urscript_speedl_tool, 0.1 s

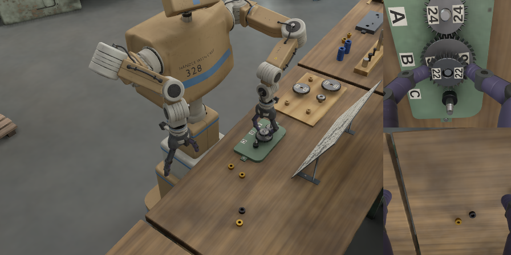R -101 1071 954, 0 100 0, 70 0 72, 126, tips 0 -74 146, 0 74 147. L 233 1247 1260, 0 100 0, 78 0 -63, 40, tips 0 29 145, 0 -27 146. Base. Camera 1308, -4 69 72, 100 6 0

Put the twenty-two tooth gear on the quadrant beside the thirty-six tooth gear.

speedl(in_tool([0.000, 0.000, 0.000, 0.00, 0.00, 0.00]), a=5) # right
rq_move(0) # right
set_thumb([0.000, 0.000, 0.000]) # right
set_index([0.000, 0.000, 0.000]) # right
speedl(in_tool([-0.003, 0.007, 0.022, 0.00, 0.00, 0.00]), a=5) # left
rq_move(205) # left
set_thumb([0.000, 0.000, 0.000]) # left
set_index([0.000, 0.000, 0.000]) # left
set_base([0.000, 0.000, 0.00])
